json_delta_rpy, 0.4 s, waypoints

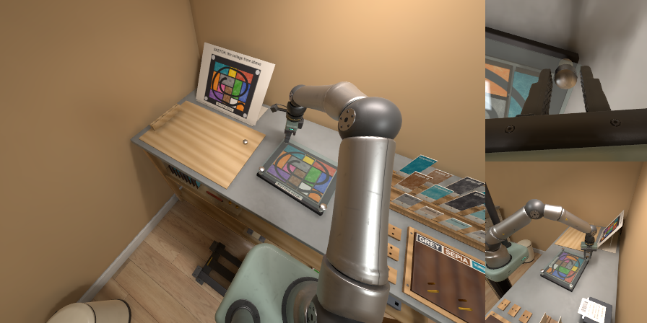R 597 313 58, 0 0 -100, 96 28 0, 31. Base. Camera -6 188 689, 49 30 -82, 53 -85 0

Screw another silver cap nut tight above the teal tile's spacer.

{"arm": {"rotation": {"roll": -0.1, "pitch": 0.1, "yaw": 50.6}, "grip": 0.00}}
